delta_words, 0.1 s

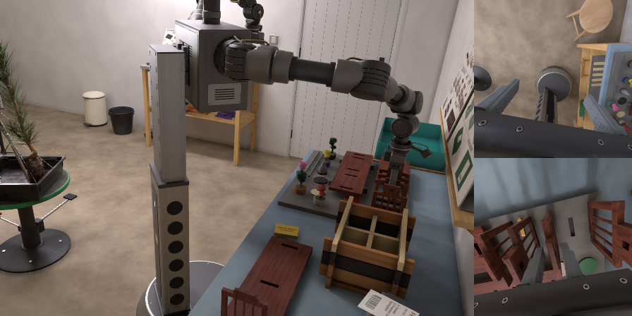R 571 603 1219, 0 100 0, -41 0 -91, 28. L 79 308 1893, 0 100 0, 77 0 -64, 110. Base. Camera 732, 2 40 92, 100 -4 0

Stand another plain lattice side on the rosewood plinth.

R away 1 close 28 L right 0 B500500500
